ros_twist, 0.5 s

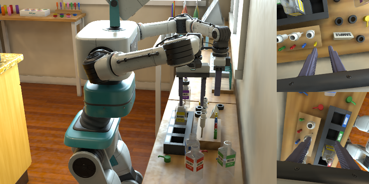R 382 -42 177, 0 0 -100, -100 -5 0, 73. L 496 104 171, 0 0 -100, 7 100 0, 34. Base. Camera 350 -1473 815, -12 92 -38, 99 12 -2

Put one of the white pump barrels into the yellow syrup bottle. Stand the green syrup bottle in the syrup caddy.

right_twist: {linear: {x: 0.129, y: -0.246, z: -0.016}, angular: {x: 0.00, y: 0.00, z: 0.42}}
right_gripper: {position: 0.073}
left_twist: {linear: {x: -0.058, y: -0.133, z: 0.000}, angular: {x: 0.00, y: 0.00, z: 0.00}}
left_gripper: {position: 0.034}
cmd_vel: {linear: {x: 0.000, y: 0.000}, angular: {z: 0.000}}
